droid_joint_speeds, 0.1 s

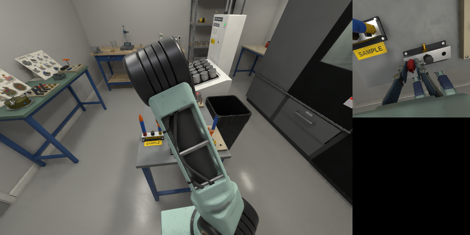R joints -40 33 -35 119 31 37 166, 442 82 41, 0 0 -100, -3 -100 0, 24. Torso joints 399. Base. Camera 3 124 662, 74 -10 -67, -14 -99 0

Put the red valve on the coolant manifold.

[-0.02, 0.01, 0.00, -0.01, -0.01, 0.00, 0.02, 0.74, 0.000, 0.000, 0.000, 0.00]
